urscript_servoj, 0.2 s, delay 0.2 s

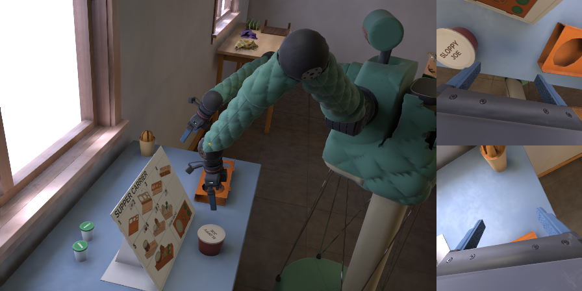R joints 87 -1 -97 94 -122 81 -91, 708 321 165, 45 8 -89, 17 -99 -1, 105. L joints 1 125 -44 131 113 -39 36, 373 584 134, -9 -18 -98, 45 -89 12, 110. Torso joints 704. Base. Camera -243 1596 972, 47 -75 -47, -82 -57 10
servoj([1.5139, -0.0107, -1.6957, 1.6332, -2.1222, 1.4124, -1.5873]) # right
rq_move(12) # right
servoj([0.0157, 2.1798, -0.7763, 2.2907, 1.9783, -0.6728, 0.6206]) # left
rq_move(0) # left
set_torso([0.704])
set_base([0.000, 0.000, 0.0000])

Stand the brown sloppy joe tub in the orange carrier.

servoj([1.5254, -0.0997, -1.6549, 1.3324, -2.0467, 1.3986, -1.7027]) # right
servoj([0.0782, 2.2724, -0.9932, 2.2675, 1.9045, -0.5358, 0.5345]) # left
set_base([0.000, 0.000, 0.0002])
